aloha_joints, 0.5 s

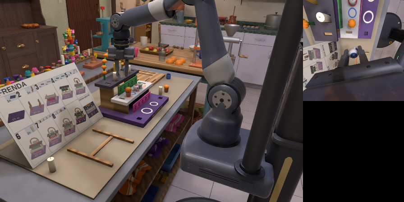R joints 7 30 77 0 73 64, 524 -58 255, 0 0 -100, -94 -33 0, 29. Torso joints 502. Base. Camera 11 779 595, 36 -82 -44, -91 -41 4
[0.123, 0.522, 1.352, -0.002, 1.268, 1.111, 0.26, 0.502, 0.000, 0.000, 0.000]

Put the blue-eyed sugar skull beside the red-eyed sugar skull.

[0.273, 0.590, 1.293, -0.006, 1.257, 1.336, 0.22, 0.502, 0.000, 0.000, 0.000]
